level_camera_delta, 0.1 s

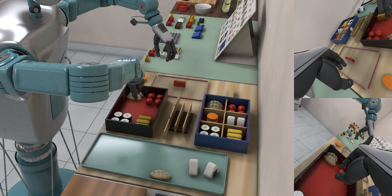R -43 708 1094, 3 99 14, 26 -14 95, 6, tips 15 31 125, 15 61 126, 6 44 74. L 65 679 1337, 0 100 0, -72 0 69, 40, tips 15 -20 124, 21 -74 125, 4 -74 125. Base. Camera 1590, 0 55 83, 100 1 0

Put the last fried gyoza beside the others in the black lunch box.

R513501441497498500501t500500500i500500500m500500500 L500500500500500500501t500501500i500500500m500501500 B500500500
